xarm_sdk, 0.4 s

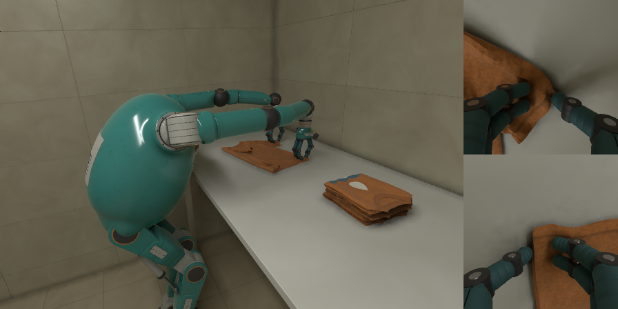R 681 -73 17, -1 0 -100, -99 -13 1, 22, tips 0 -18 145, 12 21 146, -12 21 146. L 708 216 18, 4 2 -100, 99 13 5, 24, tips 0 21 145, 12 -20 146, -12 -20 146. Base. Camera -101 -1062 490, 36 87 -34, 92 -40 -5
right.set_servo_cartesian([681.2, -72.9, 17.5, 179.6, 0.3, -82.3])
right.set_gripper_position(149)
right.move_thumb(0.0, -18.4, 145.3)
right.move_index(11.5, 20.6, 145.9)
right.move_middle(-11.5, 21.1, 146.0)
left.set_servo_cartesian([708.5, 215.7, 18.2, 177.3, -0.6, 97.5])
left.set_gripper_position(164)
left.move_thumb(0.0, 21.3, 145.1)
left.move_index(11.5, -20.3, 146.0)
left.move_middle(-11.5, -20.0, 145.9)
base.move(0.0, 0.0, 0.0)

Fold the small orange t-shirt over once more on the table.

right.set_servo_cartesian([679.1, -73.9, 15.6, 179.8, 0.3, -82.4])
right.set_gripper_position(76)
right.move_thumb(0.0, -11.5, 145.3)
right.move_index(11.5, 15.6, 146.4)
right.move_middle(-11.5, 16.6, 147.0)
left.set_servo_cartesian([705.1, 215.8, 15.6, 177.3, -0.6, 97.5])
left.set_gripper_position(68)
left.move_thumb(0.0, 13.1, 145.8)
left.move_index(11.5, -13.0, 146.5)
left.move_middle(-11.5, -12.7, 146.4)
